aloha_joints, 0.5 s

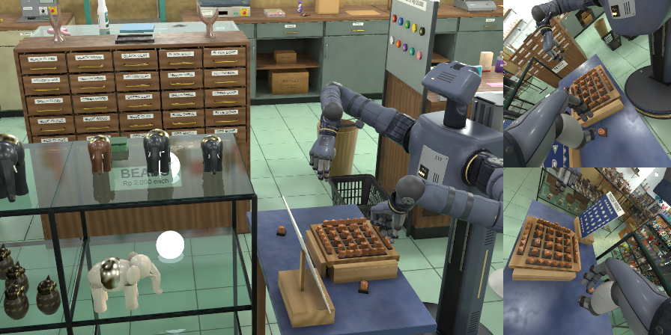R joints 124 71 -107 132 96 -59 21, 413 -187 980, 0 0 -100, 73 68 0, 17, tips 14 31 124, 24 63 126, 6 63 125, -10 40 66, -21 39 60. L joints 97 61 -83 98 128 -85 -60, 461 236 980, 0 0 -100, 17 98 0, 19, tips 15 -30 124, 23 -64 125, 6 -64 125, -10 -40 66, -22 -39 59. Torso joints 578. Camera 1412 1379 1828, -38 -83 -41, -91 42 0
[1.700, 1.072, -1.446, 1.716, 2.235, -1.476, -1.048, 0.20, 0.015, -0.030, 0.124, 0.023, -0.064, 0.125, 0.006, -0.064, 0.125, -0.010, -0.040, 0.066, -0.022, -0.039, 0.059, 2.171, 1.231, -1.868, 2.309, 1.679, -1.027, 0.363, 0.18, 0.014, 0.031, 0.124, 0.024, 0.063, 0.126, 0.006, 0.063, 0.125, -0.010, 0.040, 0.066, -0.021, 0.039, 0.060, 0.578]

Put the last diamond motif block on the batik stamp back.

done
